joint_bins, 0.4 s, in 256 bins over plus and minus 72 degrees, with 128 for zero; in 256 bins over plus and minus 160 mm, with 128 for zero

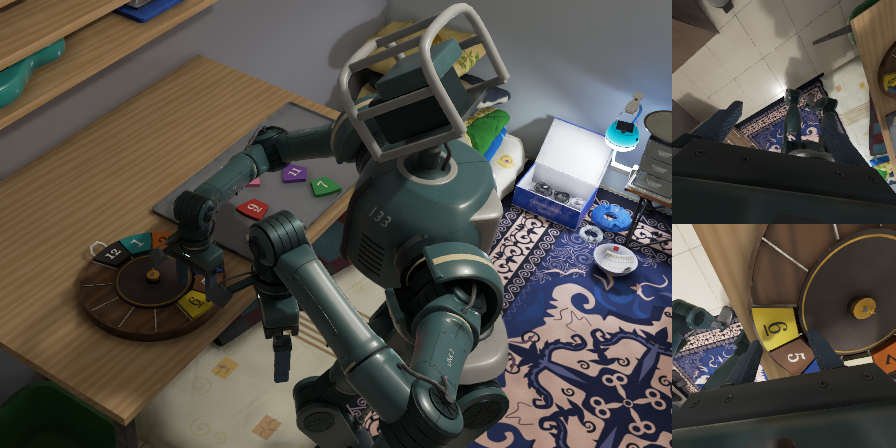R joints 42 44 -54 111 -121 100 12, 409 -201 61, 1 0 -100, 67 -75 1, 64. L joints 122 63 -85 118 -60 111 -118, 329 260 387, 0 0 -100, 0 -100 0, 110. Torso joints 375. Base. Camera 496 1154 1412, -20 -73 -65, -98 21 6

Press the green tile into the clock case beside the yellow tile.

111 163 140 141 140 111 125 148 128 128 128 128 128 128 128 255 128 128 128 128
